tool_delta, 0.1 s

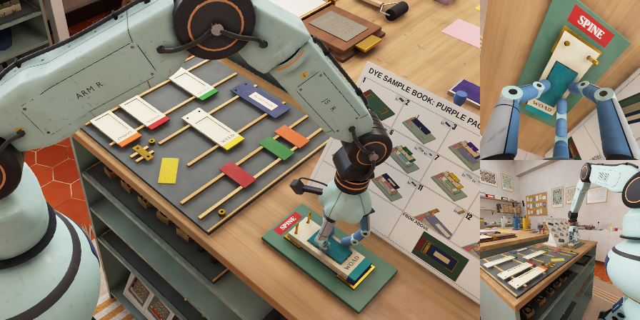R 208 837 649, -5 100 -5, 68 7 73, 31, tips 0 -26 147, 17 14 146, -17 14 146. Base. Camera 880, 2 70 72, 100 -3 0

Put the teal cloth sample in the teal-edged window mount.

R500500500500500500485t500502498i499498498m501497498 B500500500
